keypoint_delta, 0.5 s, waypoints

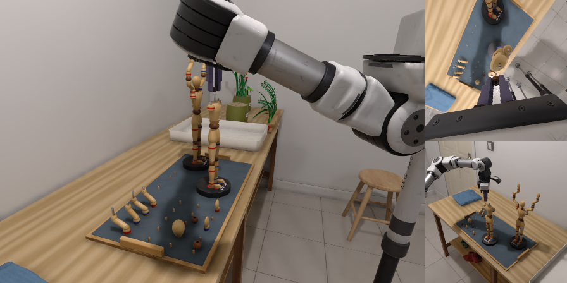R 6 110 790, 1 100 1, 90 -1 44, 14. Base. Camera 486, 0 34 94, 100 -1 0

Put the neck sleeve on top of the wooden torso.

R499507521512499507488500495
